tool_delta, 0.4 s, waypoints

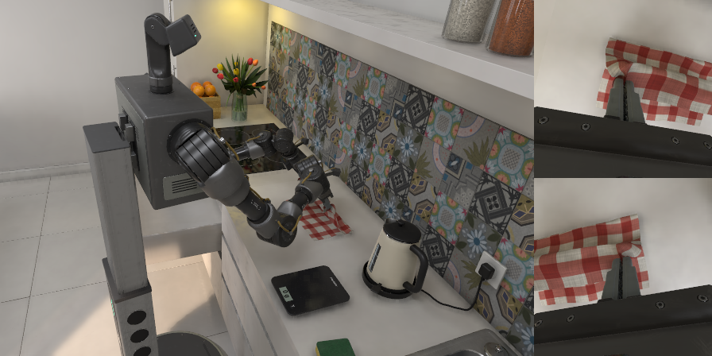R 281 836 1270, 45 87 19, 39 0 -92, 2. L 197 823 1465, 45 87 20, 40 1 -92, 2. Base. Camera 1323, 3 50 87, 100 -6 0

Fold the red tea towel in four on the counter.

R560500488500518500498 L562500486499518500498 B500500500
